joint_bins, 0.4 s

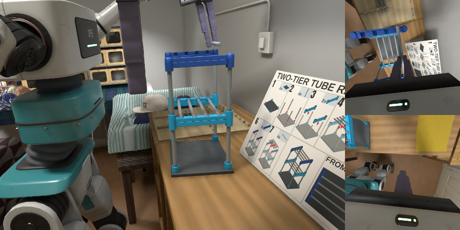R joints 141 80 -105 121 -63 116 -135, 299 -366 341, 0 -1 -100, 0 -100 1, 0. L joints 125 12 -98 78 -67 92 -27, 491 24 379, 20 -1 -98, 98 -3 20, 8. Torso joints 384. Base. Camera 333 -706 406, 4 95 -32, 100 -6 -6

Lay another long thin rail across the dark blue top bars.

128 129 128 128 128 128 127 1 125 126 127 130 125 124 130 0 128 128 128 128
